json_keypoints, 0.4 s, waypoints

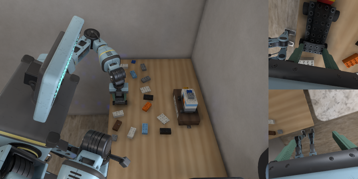R 377 -211 295, 0 0 -100, 0 -100 0, 110. L 361 332 56, -1 0 -100, 100 10 -1, 57. Base. Camera 502 -498 1066, -4 67 -74, 100 6 0
{"right": {"points": [377.0, -210.7, 414.6, 377.1, -145.7, 294.6, 377.1, -275.7, 294.6]}, "left": {"points": [361.9, 331.9, 175.7, 399.2, 335.7, 55.5, 323.0, 328.3, 56.0]}, "base": [0.0, 0.0, 0.000]}

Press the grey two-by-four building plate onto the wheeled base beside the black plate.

{"right": {"points": [377.1, -210.8, 414.6, 377.2, -145.8, 294.6, 377.1, -275.8, 294.5]}, "left": {"points": [361.5, 331.9, 162.6, 393.8, 335.1, 42.3, 327.4, 328.7, 42.8]}}
